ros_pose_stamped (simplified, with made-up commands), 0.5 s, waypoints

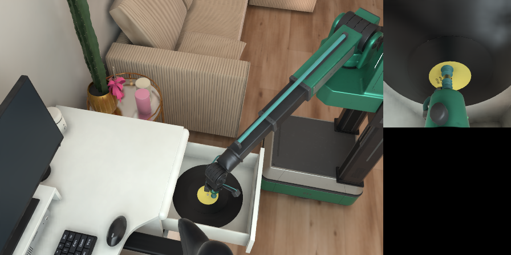R 501 595 569, 0 0 -100, 0 100 0, 0. Camera 453 1276 1949, 12 -59 -80, -98 -21 0
pose: {position: {x: 0.5012, y: 0.5955, z: 0.5694}, orientation: {x: 0.001, y: -1.000, z: -0.001, w: 0.001}}
gripper: {position: 0.0000}

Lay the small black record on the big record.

pose: {position: {x: 0.5011, y: 0.5955, z: 0.5684}, orientation: {x: 0.001, y: -1.000, z: 0.000, w: 0.001}}
gripper: {position: 0.0400}
